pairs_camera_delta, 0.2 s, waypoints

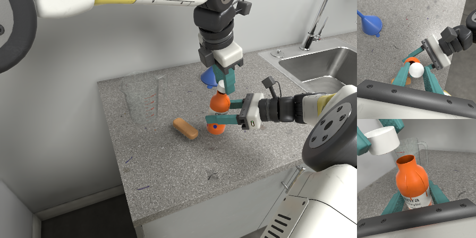R 108 -20 721, -84 3 53, 40 -63 66, 56. L 122 -93 614, 26 52 81, 43 69 -58, 36. Camera 1485, 2 -72 -70

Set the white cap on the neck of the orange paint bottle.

R: position x=-2 y=+9 z=-9 rotation rx=+0.2 ry=-1.4 rz=-0.7 grip=-8 | L: position x=+3 y=+3 z=+10 rotation rx=+0.8 ry=-0.7 rz=+0.7 grip=-8
